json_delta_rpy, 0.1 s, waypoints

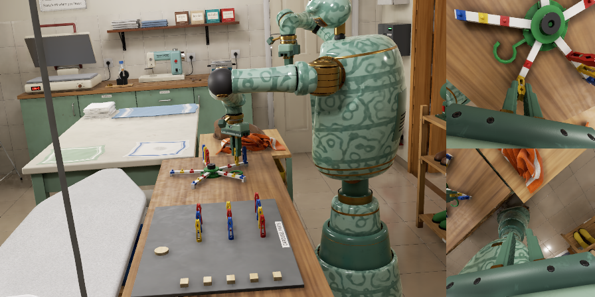R 299 -159 328, 0 0 -100, 0 -100 0, 21. L 426 117 64, 1 1 -100, 93 -37 0, 12. Base. Camera -371 1798 598, 44 -86 -27, -90 -44 -7

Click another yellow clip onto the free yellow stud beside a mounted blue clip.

{"right": {"position": {"x": 0.2, "y": -0.3, "z": -0.1}, "rotation": {"roll": 0.2, "pitch": -0.5, "yaw": 0.5}}, "left": {"position": {"x": -0.5, "y": 0.6, "z": -6.9}, "rotation": {"roll": 0.0, "pitch": 0.1, "yaw": -10.7}, "grip": 0.00}, "base": {"forward": -0.1, "left": 0.4, "turn_left": 0.0}}
